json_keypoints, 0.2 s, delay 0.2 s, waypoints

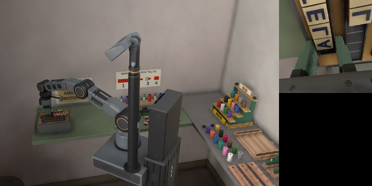R 684 -17 97, -1 1 -100, -65 76 1, 33. Base. Camera -564 1139 1095, 39 -79 -47, -89 -45 3
{"arm": {"points": [685.2, -18.3, 216.6, 701.5, -37.6, 96.4, 666.9, 2.6, 96.9]}, "base": [0.0, 0.0, 0.000]}

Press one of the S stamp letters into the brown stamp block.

{"arm": {"points": [684.4, -18.5, 219.8, 701.5, -37.3, 99.6, 666.5, 2.6, 100.1]}, "base": [0.4, 0.0, 0.000]}
